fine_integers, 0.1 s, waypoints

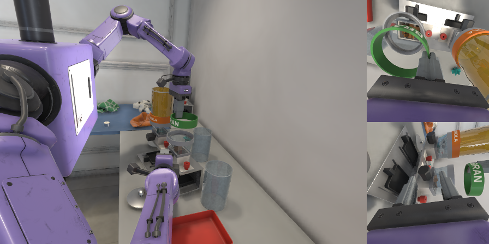R 351 58 165, 16 96 -23, 4 23 97, 50. L 421 201 282, 0 0 -100, -28 96 0, 4. Base. Camera 253 -525 538, 24 90 -36, 97 -22 8
35099,5775,16486,1984,23777,18808,5015,42138,20131,28216,-4407,31084,-63,403,0,0,0

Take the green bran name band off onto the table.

33673,7227,16221,2059,23016,19495,5015,45001,25419,30145,-4333,31109,48,0,-19,0,-12
